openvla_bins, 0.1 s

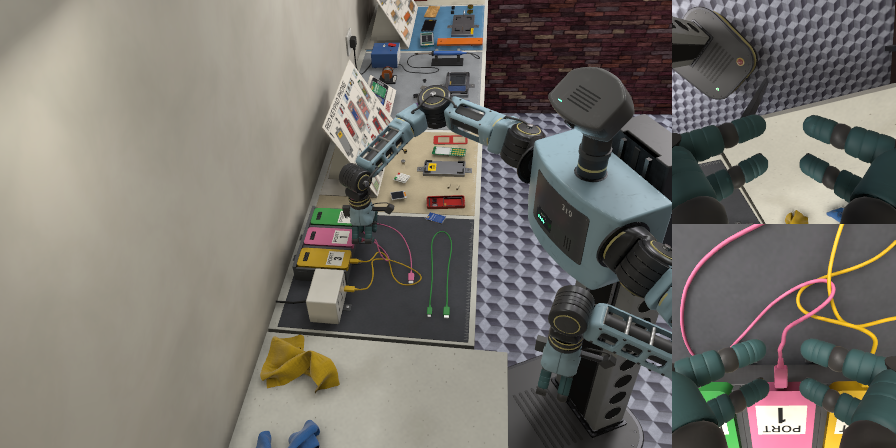R 91 42 1845, 18 74 64, -19 67 -72, 24, tips 19 -20 109, 19 20 109, -19 21 109, -19 -20 109. L 434 315 1267, 10 74 66, -44 63 -64, 26, tips 19 21 109, 19 -21 109, -19 -21 109, -19 21 109. Base. Camera 1321, -11 -74 -66

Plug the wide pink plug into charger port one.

135 130 118 128 116 120 55 128 128 128 128 128 128 128 128 128 128 128 128 128 128 128 128 128 128 58 128 128 128 128 128 128 128 128 128 128 128 128 128 128 128
